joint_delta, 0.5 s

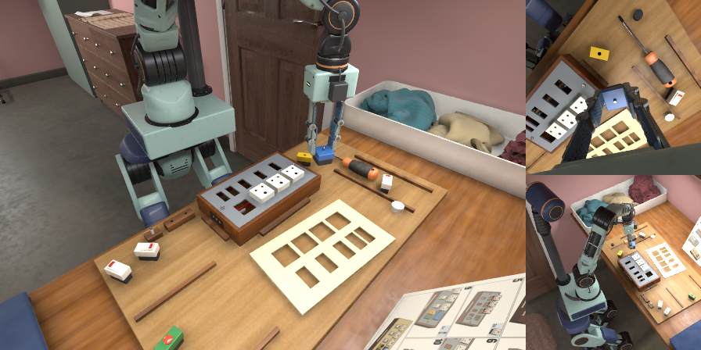R joints 4 23 45 113 -21 52 -107, 392 235 906, 1 0 -100, 36 93 0, 38. Torso joints 281. Base. Camera 802 -225 1278, -65 45 -61, 58 82 -1

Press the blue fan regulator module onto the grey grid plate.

R634396431573607482586462 B500500500
